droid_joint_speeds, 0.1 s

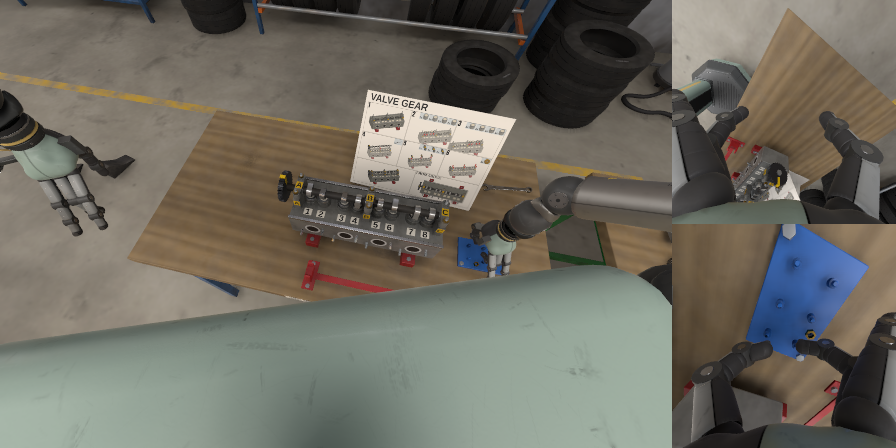R joints 72 82 -118 108 -44 -19 -78, 333 -470 47, 6 -3 -100, -99 -14 -5, 24, tips 0 -21 129, 23 101 131, 0 20 130, -23 103 129. L joints 124 65 -130 99 -80 12 -50, 490 451 315, 0 1 -100, 99 16 0, 83, tips 0 52 145, 23 -102 130, 0 -49 146, -23 -102 129. Torso joints 852. Base. Camera 116 -8 777, 44 -6 -90, -13 -99 0

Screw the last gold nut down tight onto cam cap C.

[-0.10, 0.10, -0.03, -0.02, 0.03, 0.19, -0.13, 0.82, 0.000, 0.000, 0.000, 0.000, 0.000, 0.000, 0.000, 0.000, 0.000, 0.000, 0.000, 0.000, 0.00, 0.00, 0.00, 0.00, 0.00, 0.00, 0.00, 0.33, 0.000, 0.000, 0.000, 0.000, 0.000, 0.000, 0.000, 0.000, 0.000, 0.000, 0.000, 0.000, 0.000, 0.000, 0.000, 0.00]
